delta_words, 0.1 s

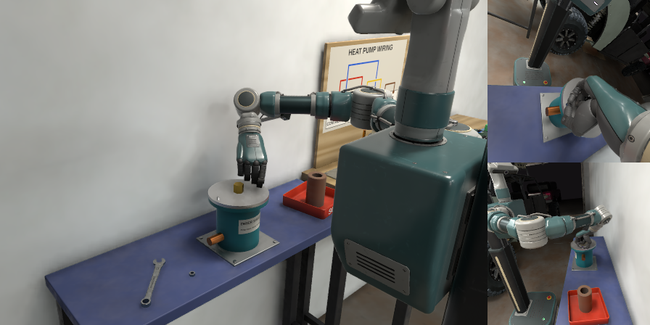R 46 480 1022, 1 100 -1, 12 -1 -99, 1, tips 18 35 105, 18 58 107, 7 44 71, -10 40 63, -21 39 57. Camera 1407, 1 38 93, 100 -2 0

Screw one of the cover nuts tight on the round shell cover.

R right 1 away 1 cw 19 close 1t501508497i502490495m500500498r500500497l501501498
